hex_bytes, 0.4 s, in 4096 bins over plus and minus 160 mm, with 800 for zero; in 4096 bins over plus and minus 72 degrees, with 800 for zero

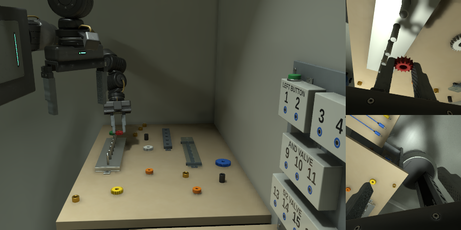R -198 161 670, 0 100 0, -64 0 -77, 110. L -220 419 1273, 11 89 -45, 97 0 23, 30. Base. Camera 517, 0 27 96, 100 0 0

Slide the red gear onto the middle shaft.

8008008008008008000007C06FB9058598048A1FFF800800800
